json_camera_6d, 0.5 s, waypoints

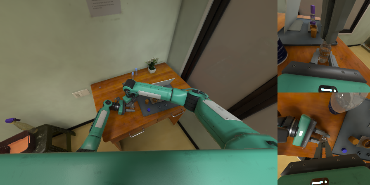R -55 90 795, 0 62 79, 74 -53 41, 11. L -46 135 852, 94 16 29, 6 79 -61, 30. Base. Head -1 52. Camera 776, 0 -62 -79
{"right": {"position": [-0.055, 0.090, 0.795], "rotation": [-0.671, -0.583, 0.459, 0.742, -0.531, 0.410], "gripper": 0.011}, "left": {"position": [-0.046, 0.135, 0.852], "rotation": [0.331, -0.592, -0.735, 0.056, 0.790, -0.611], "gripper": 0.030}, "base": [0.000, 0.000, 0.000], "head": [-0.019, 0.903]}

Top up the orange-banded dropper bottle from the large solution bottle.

{"right": {"position": [-0.054, 0.088, 0.792], "rotation": [-0.671, -0.580, 0.462, 0.742, -0.531, 0.410], "gripper": 0.005}, "left": {"position": [-0.046, 0.135, 0.851], "rotation": [0.332, -0.589, -0.736, 0.056, 0.792, -0.608], "gripper": 0.024}, "base": [0.000, 0.000, 0.000], "head": [-0.019, 0.902]}
